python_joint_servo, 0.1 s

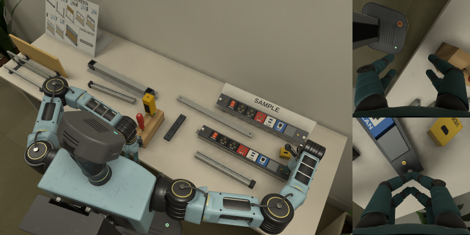R joints 69 87 -81 70 -87 78 -153, 392 -623 787, 1 0 -100, 71 -70 0, 0, tips 18 -3 129, 19 6 131, -19 3 130, -19 -6 130. L joints 91 28 -101 132 -97 81 120, 279 41 809, 0 0 -100, 96 27 0, 66, tips 19 41 131, 19 -41 131, -19 -41 131, -19 41 131. Torso joints 591. Base. Camera -153 -324 1902, 51 19 -84, 30 -95 -3
right.servo_j([1.201, 1.511, -1.408, 1.218, -1.515, 1.364, -2.668])
right.gripper.move(0.000)
right.move_thumb(0.018, -0.003, 0.129)
right.move_index(0.019, 0.006, 0.131)
right.move_middle(-0.019, 0.003, 0.130)
right.move_ring(-0.019, -0.006, 0.130)
left.servo_j([1.584, 0.492, -1.765, 2.306, -1.687, 1.419, 2.095])
left.gripper.move(0.066)
left.move_thumb(0.019, 0.041, 0.131)
left.move_index(0.019, -0.041, 0.131)
left.move_middle(-0.019, -0.041, 0.131)
left.move_ring(-0.019, 0.041, 0.131)
torso.move(0.591)
base.move(0.000, 0.000, 0.000)

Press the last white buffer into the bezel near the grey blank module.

right.servo_j([1.211, 1.516, -1.397, 1.228, -1.528, 1.387, -2.660])
right.move_thumb(0.018, 0.024, 0.110)
right.move_index(0.019, -0.035, 0.097)
right.move_middle(-0.019, -0.036, 0.095)
right.move_ring(-0.019, 0.033, 0.097)
left.servo_j([1.585, 0.495, -1.765, 2.312, -1.689, 1.418, 2.099])
